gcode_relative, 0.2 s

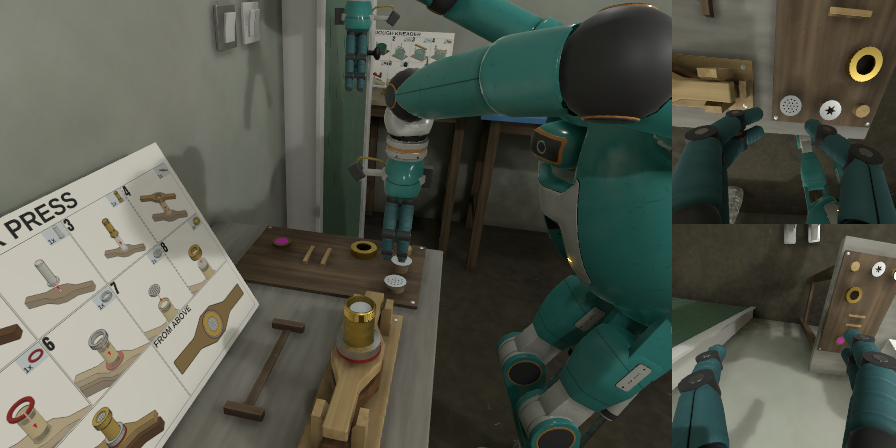R 524 -174 295, 0 0 -100, 0 100 0, 126, tips 0 -75 146, 12 74 147, -12 74 147. L 444 188 102, 1 0 -100, -16 -99 0, 45, tips 0 32 145, 12 -31 146, -12 -30 147. Camera 518 863 473, 3 -89 -45, -100 -5 2

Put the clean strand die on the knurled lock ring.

T2 G91 G1 X-4.0 Y-9.9 Z-21.9 A-0.2 B0.1 C4.6 S45.9
